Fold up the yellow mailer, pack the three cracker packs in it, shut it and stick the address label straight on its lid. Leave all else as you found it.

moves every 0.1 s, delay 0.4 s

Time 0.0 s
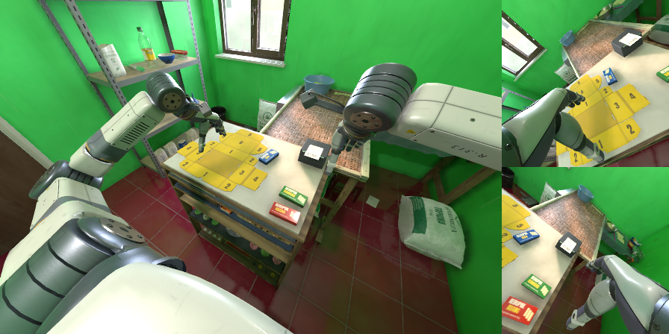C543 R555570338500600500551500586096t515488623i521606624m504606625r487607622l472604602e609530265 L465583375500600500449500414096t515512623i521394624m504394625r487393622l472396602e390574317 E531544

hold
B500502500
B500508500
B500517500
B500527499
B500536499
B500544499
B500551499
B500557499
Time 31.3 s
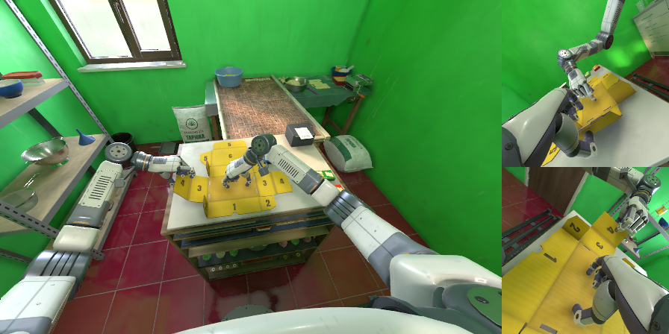C545 R485634360500600501401500487043t516507618i515587619m506544574r490540566l479539560e567602313 L439618355543590506411543488029t516483607i516423608m506456574r490460567l479461560e394603275 E491546

L550495510498500510500t499500500
L545501510498500514500
L529493507498500511500
L512479505
L500479504
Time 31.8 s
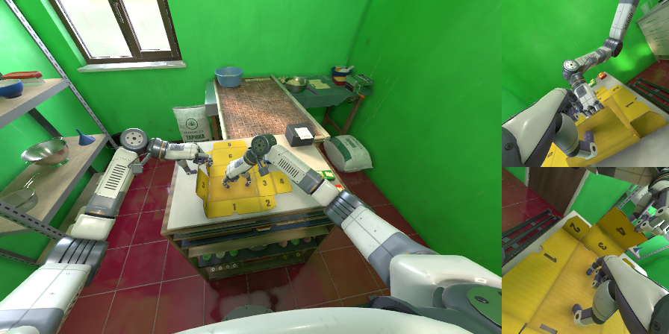C545 R485634360500600501401500487043t516507618i515587619m506544574r490540566l479539560e567602313 L459607357542591506410542488029t516483607i516423608m506456574r490460567l479461560e400602281 E491546

hold
L499501503t501500500
hold
hold
Rt496503501
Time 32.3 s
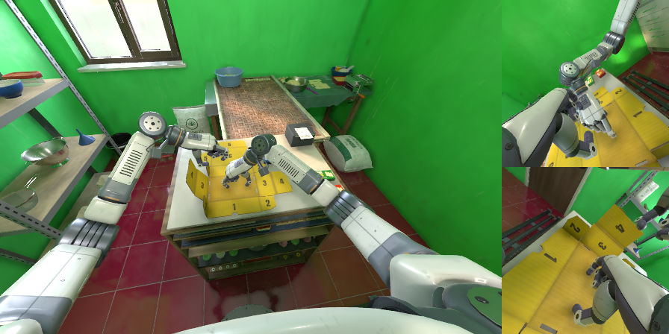C544 R485634360500600501401500487043t516507618i515587619m506544574r490540566l479539560e567602313 L468600359530595504406531487029t515483607i516423608m506456574r490460567l479461560e404597290 E491546

hold
L499503504
Rt496503500 L499503504500500500500
hold
L499502504
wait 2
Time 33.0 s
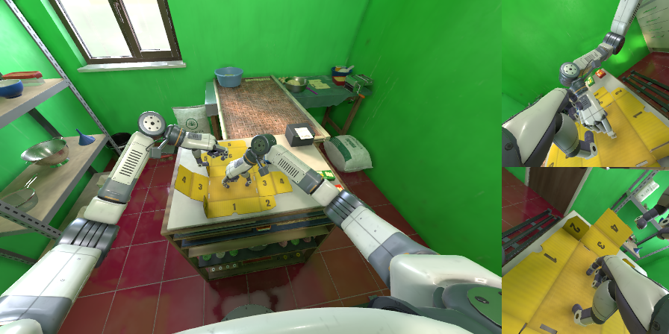C544 R485634360500600501401500487043t516507619i515586619m506544574r490540566l479539560e567602313 L468600359531595504406531487029t516483607i516423608m506456574r490460567l479461560e404597290 E491546

Lt500500501i500499502
Lt501503507i500494509m500499509
Rt497503500 Lt503512514i502483516m499493529
Lt499522515i504476513m499466546
Lt496523509i505483507m500446539
Lt498516502i506493502m501451520
Lt499507499i504498500m501469503
Rt497502500 Lt500503499i502497499m501486499
hold
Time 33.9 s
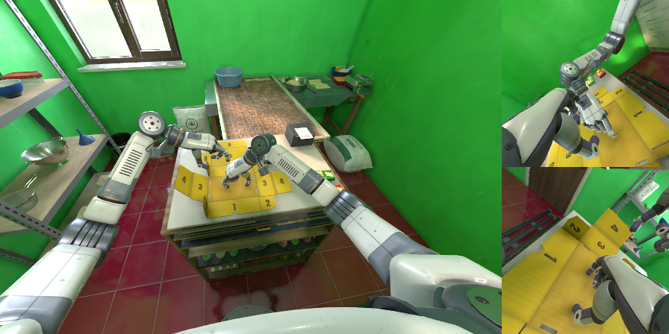C545 R485634360500600501401500487043t516507619i515586619m506544574r490540566l479539560e567602313 L468600359531595504406531487054t518496621i518405623m505448606r490460567l479461560e404597290 E491546

Lt500501500m500497500
Ri502494500
hold
R503511500t498506493i500493492 Lt500489501i501511500m500513500
R506499499498499502500t499505493i500495493 Lt500488501
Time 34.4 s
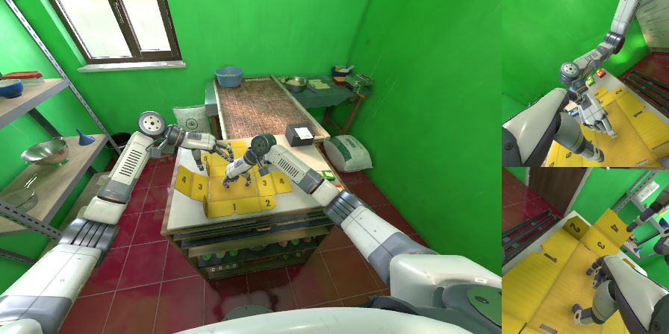C545 R485634360500600502401500486043t516507619i515586619m506544574r490540566l479539560e567602313 L468600359531595504406531487096t515512623i523397625m506395625r490460567l479461560e404597290 E491546

R511485495498499505500t500505492i500497492 Lt500493501i500509500m500512500
R520473490499500507500t501504494i500497495 Lt500495500
R531475481499500506500t501504495 L503507497500500504500t500492501i500503500m500504500r500500499l500500499
R540484476499501506500t501506500i501494499m500500498r500500498l500500499 L509520496499500510500t500497500i500501500m500501500l501500500
R544493476499500505500t501500500i500501500m501500500r500500499l500499500 L514533496498500515500t500493500i500504500m500504500l500500499
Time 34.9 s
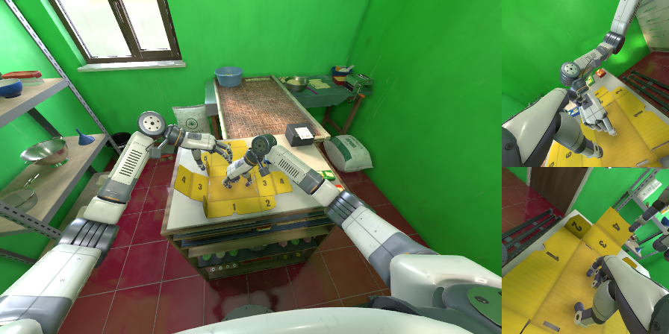C545 R487634358501600500401501486035t515512613i515580613m506544574r490540566l479539560e568602311 L468600359531595504406531487084t515504624i524406626m506404625r490460567l479461560e404597289 E491546

R546499477499500505500t501507498i501494497m500500499r500500499l500500499 L515538497497500518500t500501500i500499500m500499501l500500501
R545504478498500506500t500499498i500502499m500500501r500500501l500500501 L513540497498500516500t500502500m500498500
R545510479498500506500 L511543498499500513500
R535512484499500504500 L509545498499500509500
R519508492 L507542500499500506500
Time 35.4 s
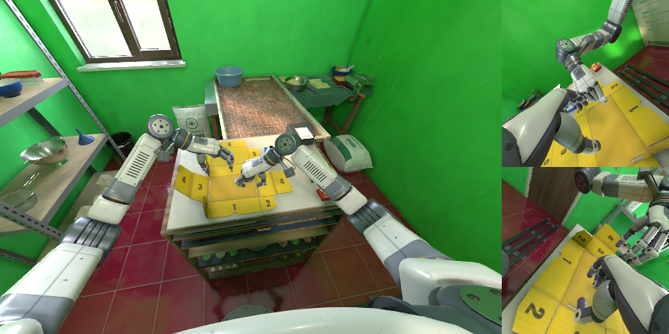C545 R502625350490600499401490487027t516518608i516575608m506544573r490540565l479539559e585604304 L471607358520598503403520487072t515496625i524410626m506410625r490460566l479461559e406597289 E491546

L504534501l500500499
L501526501500500501500
L500517500
hold
Lm500500501
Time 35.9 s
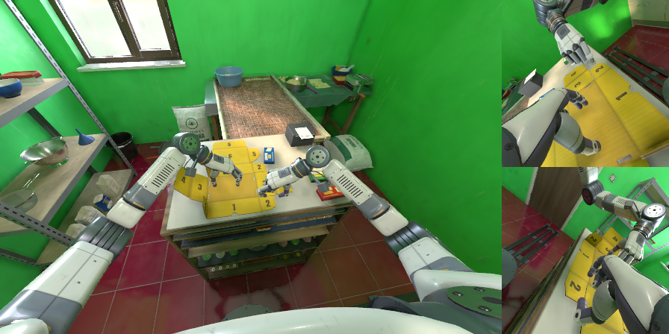C545 R519628341483598498402483487028t516517606i516577607m506544574r490540566l478539560e601605289 L475628357499600500401499487075t515498625i524409626m506408625r490460566l478461560e410600290 E491546

Li500499500
Lt501499500m500499501
Li500498500
Lm500498502
Lt501498500i500497500
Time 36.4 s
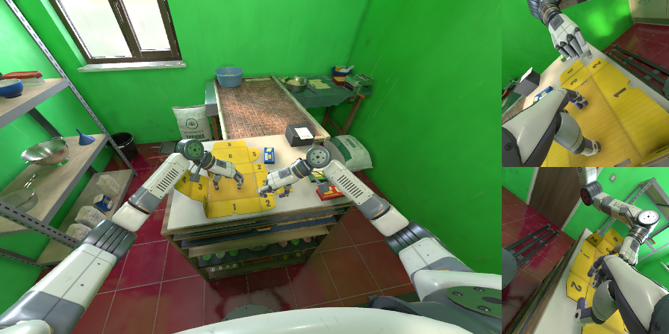C545 R519628341483599498402483487028t516517606i516577607m506544574r490540566l478539560e601605290 L476633358500600501401500487075t514499625i524410625m506409625r490460566l478461559e412602290 E491546

hold
R500501503 Lm500497502
R500502504 Li500497500
hold
Lt501497500
Lm500496502
Li500502500
R500502502
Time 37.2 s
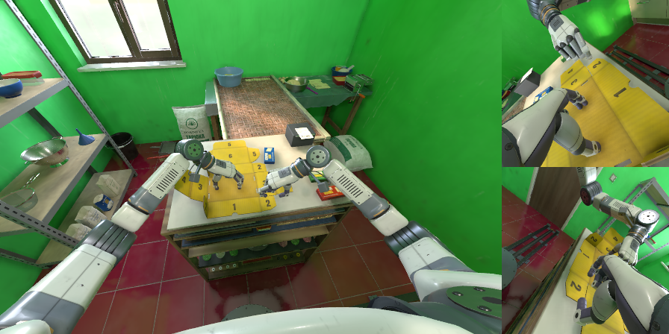C545 R519628342483599498402483487028t516517606i516577607m506544574r490540566l478539560e601605290 L476632358501600501401501487076t515499624i524408626m506409625r490460566l478461559e412602289 E491546

R499510503 L498515500t501496501m500495502
R496521503 L498518500
R495526502 L498519500
R496522502 Li500501500
R494512502499500502500 Lt501495501m500494502
R491505502499500504500
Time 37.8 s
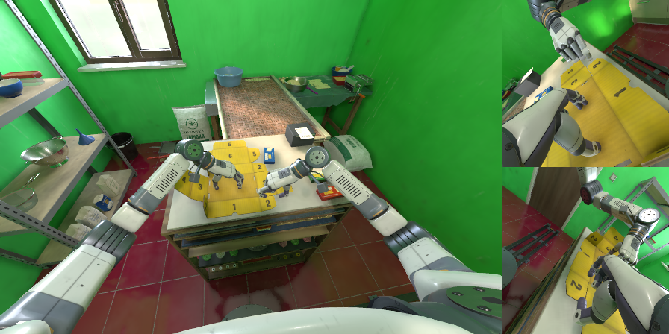C545 R519630342483599498402483487028t516517606i516577607m506544574r490540566l478539560e601606290 L476633358501600502401501487076t515499624i524408625m507409625r490460566l478461559e412602289 E491546

R491501502499500506500
R494499502499500507500 Li500501500m499493502
R494496502498500509500 Lt501494500i500501500
R494493502498500510500 Lm499492502
R492489501498500510500t499504499 Lt501493500
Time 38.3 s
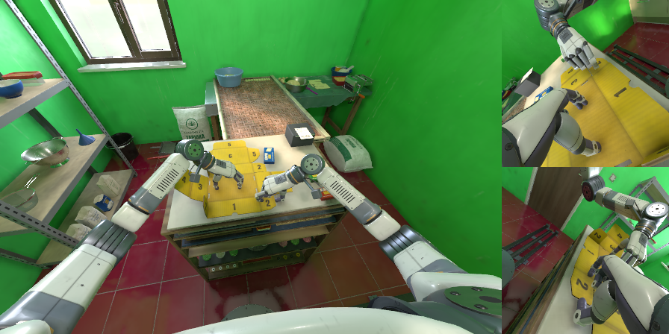C544 R516636342480598498403480487030t516516607i516577607m506544574r490540566l478539560e599609289 L476633358500600502401501487076t515499624i524408625m507410625r490460566l478461559e412602290 E491546

R490486501498499509500t499505498 L498519499m499491502
R487484500498499508500t499506498 Lt501492501i500501500
R483484500499499507500t498507497 Lt502492501
R479486499499500505500t497507497 Lt503492501m499489502
R476490500t497507497
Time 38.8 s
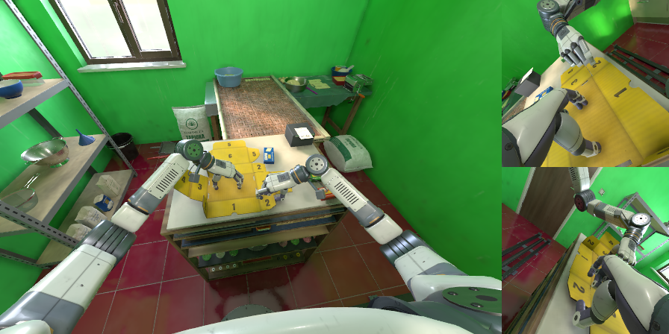C545 R515632342467594496406467488033t517513608i516577607m506544574r490540566l478539560e598610286 L475633358501600502401501487076t515500624i524408625m507410625r490460566l478461559e411602290 E491546

R472495499 Lm499488502
R471500500 Lt504494501
R473505500499499498500t498497501 Li500499500m500487502
R476511501500499494500t499494502
R477513501501500489500t500495502 Lt503498501
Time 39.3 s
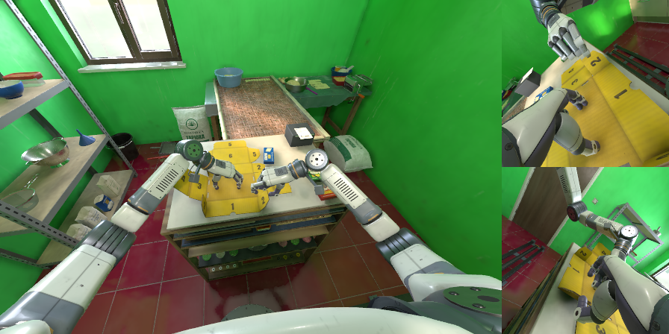C544 R508623341461592496409460488024t516522605i516577607m506544574r490540566l478539560e597611289 L475633359500600502401501487072t514497624i523409625m506410625r490460566l478461559e411602290 E491546

R478514500502500485500t500496501 Lm500488502
R480517500502500483500t500497501 Lt503499500m500487502
R482519500502500483500
R486519501501500488500t501498500 Lt503500500m500486502
R489517501501500493500t501499500
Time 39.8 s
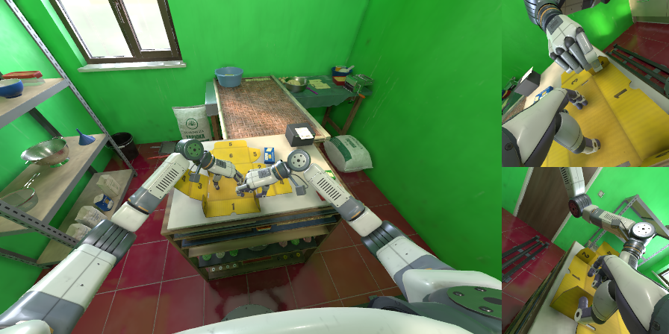C545 R497626339471595496405470487027t515518606i516577607m506544574r490540566l478539560e590611293 L476632358500600502401500487072t515495625i523408625m506409625r490460566l478461559e412602290 E491546

R493514502
R495511502t501500500 Lt502501500m500485501
R498508503 Lt502501500
Lt502502500
Lm500484501
